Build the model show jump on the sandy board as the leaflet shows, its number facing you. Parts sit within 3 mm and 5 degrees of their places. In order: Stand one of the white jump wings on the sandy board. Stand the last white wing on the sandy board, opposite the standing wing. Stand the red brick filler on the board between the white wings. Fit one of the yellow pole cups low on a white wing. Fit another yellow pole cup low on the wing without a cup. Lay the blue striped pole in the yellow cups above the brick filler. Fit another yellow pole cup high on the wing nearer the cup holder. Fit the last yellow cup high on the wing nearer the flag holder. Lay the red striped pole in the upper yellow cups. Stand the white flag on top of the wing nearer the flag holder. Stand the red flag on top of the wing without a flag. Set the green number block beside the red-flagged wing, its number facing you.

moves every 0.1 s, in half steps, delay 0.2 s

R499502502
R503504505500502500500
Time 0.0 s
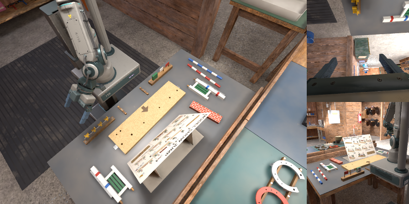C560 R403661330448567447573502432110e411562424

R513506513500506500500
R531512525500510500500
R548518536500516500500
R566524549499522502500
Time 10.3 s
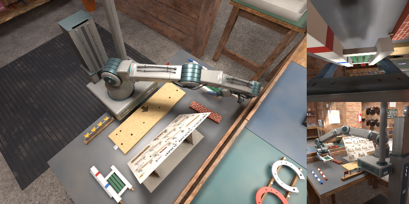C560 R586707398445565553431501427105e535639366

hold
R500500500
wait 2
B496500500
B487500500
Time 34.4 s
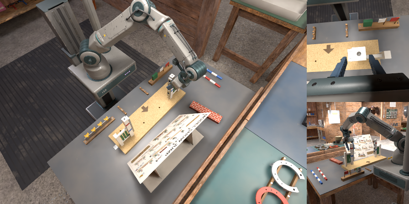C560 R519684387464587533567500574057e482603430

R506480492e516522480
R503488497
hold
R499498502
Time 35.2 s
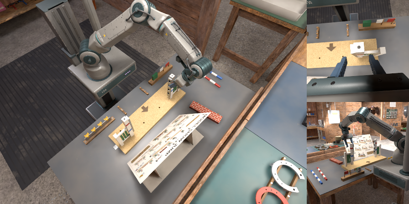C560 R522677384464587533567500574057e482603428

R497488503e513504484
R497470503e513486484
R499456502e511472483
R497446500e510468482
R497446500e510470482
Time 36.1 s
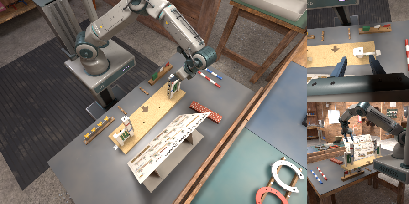C560 R522663384464587533567500574057e481591428

R496458502e514474483
R496460502e514474483
R496466502e515476481
R499478502e517488483
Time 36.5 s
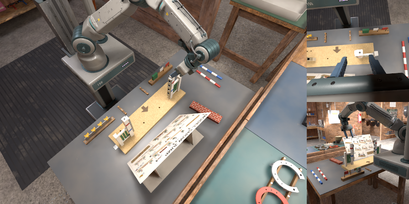C560 R522653384464587533567500574057e481582428

R499492502
hold
hold
hold
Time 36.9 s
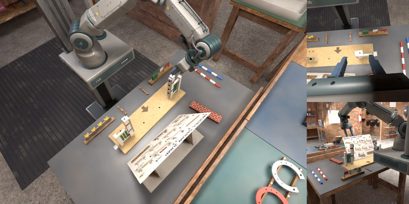C560 R522650384464587533567500574057e482576428

hold
R504510498498500496517
R511522496495500493500
R523542491492498491500
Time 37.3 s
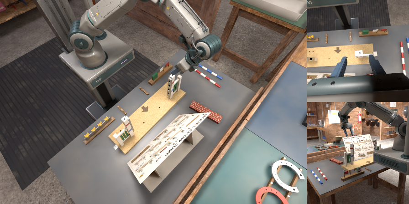C560 R522650384464587533567500574057e482576428

R535558485489496486500
R548576479484496482500
R556584476482496478500
R560588477481496476500
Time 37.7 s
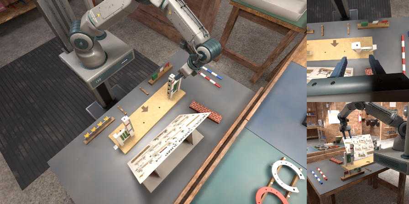C560 R529659381470592527566499575057e484579428

R561588475481496476500
R561588475479494475500
R564586475480494474500e530570488
R566586476480496474500
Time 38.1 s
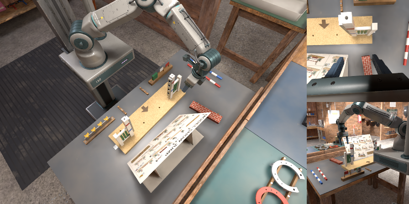C560 R541676376484598514564499577074e489587429

R567584475480496474500
R569584476480494474500
R569582476480494474500
R565580478482496475500
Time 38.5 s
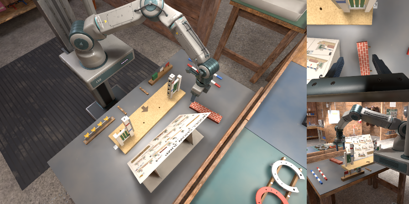C560 R555693371501600500561499579074e493598429

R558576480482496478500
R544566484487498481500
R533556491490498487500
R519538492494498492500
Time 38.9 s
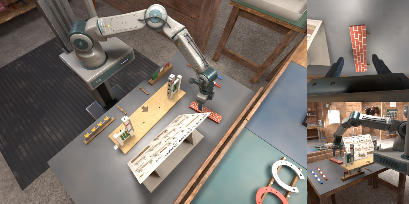C560 R567707367515598490558500581074e497610427

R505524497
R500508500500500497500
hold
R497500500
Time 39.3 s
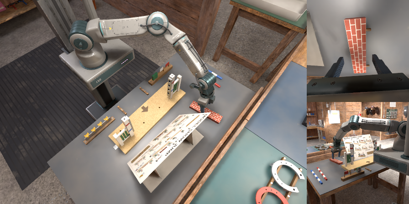C560 R572716365521597485557500582074e498617426

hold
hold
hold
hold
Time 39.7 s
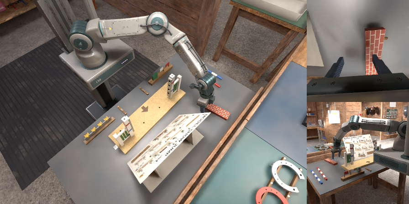C560 R572716365522597485558499582074e498617425

R501498508497500497500
R503494518494500492500
R509488530490500487500
R514484540487500481500
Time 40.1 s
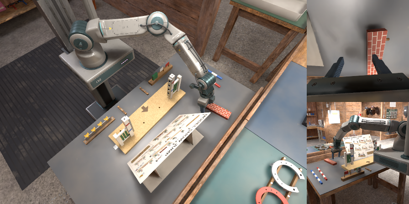C560 R572716365522596485558500582074e498617426

R517486545486500479500e496494543
R518492548486500479500
R515500538488500483500
R513508526490500487500
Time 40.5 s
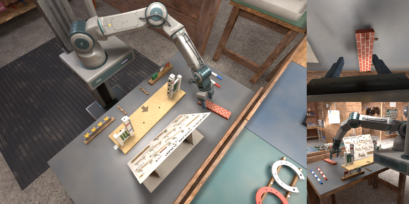C560 R576713374535591476558499582074e497612435

R508512509
R503514503
hold
R497504500
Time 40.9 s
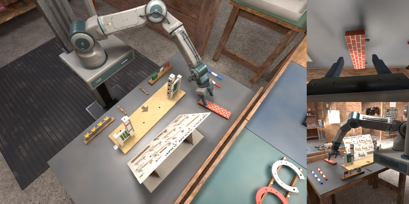C560 R578715378541587471558500582074e496612441

hold
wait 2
R497506500
R498512499498498499500
R501522496
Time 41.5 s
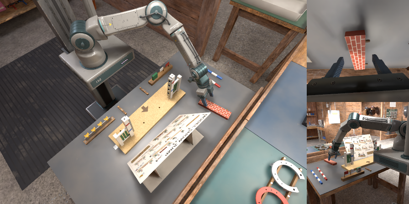C560 R579716378541587472558500582074e496613440

R504528493
R505534494
R505534494
R504528495
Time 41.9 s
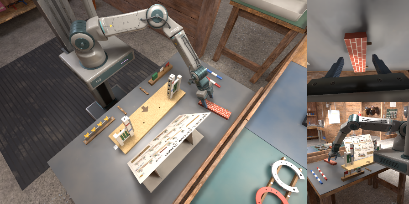C560 R580720377541586471557500582074e497616439

R501524496
R501518498
R500514497
hold
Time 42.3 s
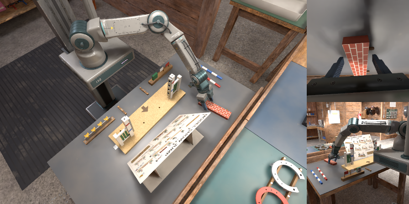C560 R581726376541586471557500582074e498622437

hold
R496500502
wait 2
R497500500500500500460
R497500500500500500460
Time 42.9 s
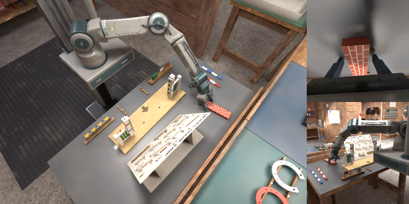C560 R581727375542586471557500582074e498623436

R497500500500500500460
R494500501501500498490
R494496501501500498490
R496492499500500500490
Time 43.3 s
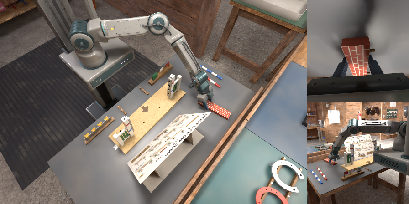C560 R581727375541586471557500582050e498624436

R499482502497500500500
R499472502496498499500
R498462499493494499500
R499452494487490500500
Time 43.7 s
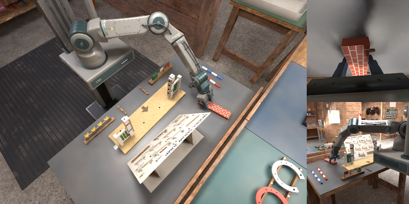C560 R581726375541587471557500582049e498623436

R501450493482484500500
R502448494476480501500
R500450490470478502500
R503450490469476503500
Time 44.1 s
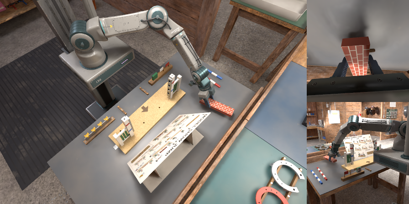C560 R582719375543585468553505585049e497616439

R502450491469474503500
R502450488469474503500
R502452491470476502500
R504452493470476502500
